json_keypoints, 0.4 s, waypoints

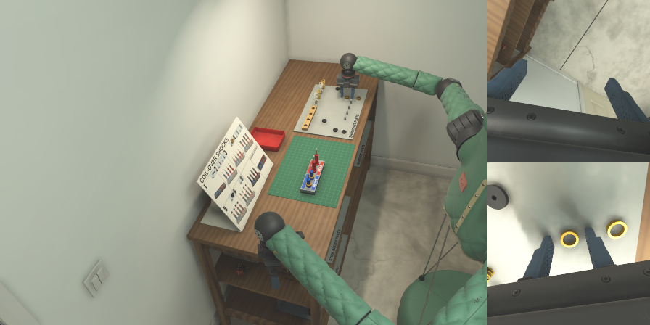R 411 -954 20, 0 0 -100, -95 33 0, 45. L 821 257 231, 0 0 -100, 0 100 0, 110. Base. Camera 755 1018 1395, 10 -73 -67, -99 -3 -12
{"right": {"points": [410.9, -953.8, 140.0, 441.3, -964.2, 20.0, 380.2, -943.2, 20.1]}, "left": {"points": [821.4, 256.6, 350.6, 821.2, 321.9, 230.8, 821.2, 191.9, 230.5]}, "base": [0.0, 0.0, 0.000]}

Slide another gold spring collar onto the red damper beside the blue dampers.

{"right": {"points": [411.2, -953.2, 139.8, 422.7, -957.1, 19.8, 399.4, -949.1, 19.9]}, "left": {"points": [821.2, 257.0, 350.5, 821.2, 322.1, 230.6, 821.2, 192.1, 230.5]}}
